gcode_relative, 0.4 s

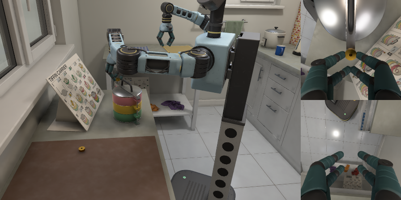R 401 -309 289, 0 0 -100, 79 62 0, 29, tips 19 -23 131, 19 23 131, -19 24 132, -19 -23 131. L 515 136 185, 0 0 -100, 53 85 0, 19, tips 18 17 130, 19 -18 130, -19 -6 127, -19 6 127. Base. Camera -115 1161 636, 34 -83 -44, -92 -39 2

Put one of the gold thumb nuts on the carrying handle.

T1 G91 G1 X0.0 Y0.0 Z0.0 A0.0 B0.0 C0.0 S29.7
T2 G91 G1 X0.0 Y-0.4 Z-1.0 A0.0 B0.0 C0.0 S4.4
T2 M100 (index) -1.0 0.0 0.0
